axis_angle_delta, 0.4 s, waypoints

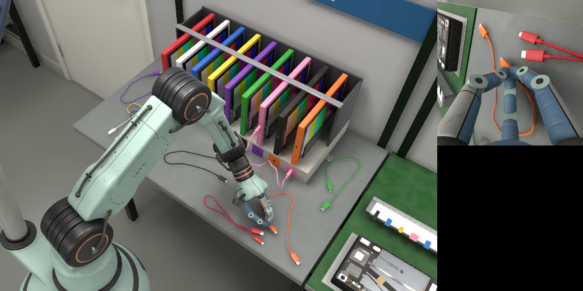R 402 -247 28, -19 -71 -68, 18 65 -74, 0, tips 0 -7 148, 6 3 149, -5 3 149. Base. Camera -185 -526 1205, 48 38 -79, 61 -79 -1

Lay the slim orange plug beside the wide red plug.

position: 0.1 0.3 -1.1; rotation: 0.24 -0.33 0.91 0.3; gripper: 0.0; thumb: 0.0 1.1 -0.5; index: -1.3 -0.7 -0.7; middle: 1.2 -0.7 -0.7
base: 0.0 0.1 0.0
